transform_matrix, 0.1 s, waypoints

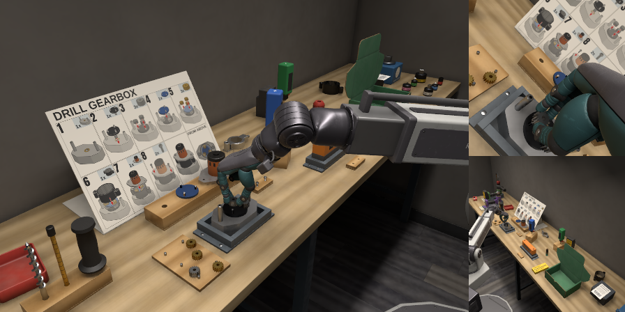R 668 233 91, 4 -1 -100, 99 -17 4, 12, tips 15 34 122, 23 60 122, 6 60 123, -8 29 64, -17 31 57. Base. Camera 444 892 575, 28 -83 -48, -95 -31 -1
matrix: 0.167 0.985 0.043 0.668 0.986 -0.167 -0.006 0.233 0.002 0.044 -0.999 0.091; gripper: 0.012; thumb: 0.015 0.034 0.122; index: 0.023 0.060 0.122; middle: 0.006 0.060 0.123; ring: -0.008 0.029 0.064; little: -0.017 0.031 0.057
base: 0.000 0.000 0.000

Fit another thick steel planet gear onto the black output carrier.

matrix: 0.167 0.985 0.043 0.668 0.986 -0.167 -0.005 0.233 0.002 0.043 -0.999 0.083; gripper: 0.000; thumb: 0.015 0.046 0.117; index: 0.023 0.055 0.121; middle: 0.006 0.053 0.120; ring: -0.008 0.029 0.063; little: -0.016 0.031 0.058
